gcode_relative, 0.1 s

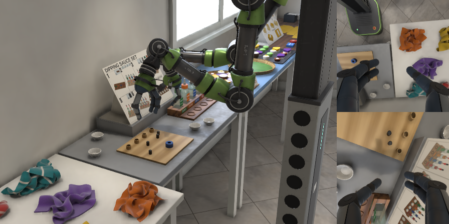R 577 -67 152, 27 9 -96, 85 44 28, 49, tips 0 -33 145, 12 32 146, -12 33 146. L 388 399 312, 0 0 -100, 17 99 0, 59, tips 0 38 145, 12 -38 146, -12 -38 146. Base. Camera -435 1652 968, 46 -79 -40, -87 -50 -1

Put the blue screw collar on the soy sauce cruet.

T1 G91 G1 X-17.6 Y12.4 Z-7.2 A-1.9 B2.4 C10.3 S48.6
T2 G91 G1 X0.0 Y0.0 Z0.0 A0.0 B0.0 C0.0 S59.3
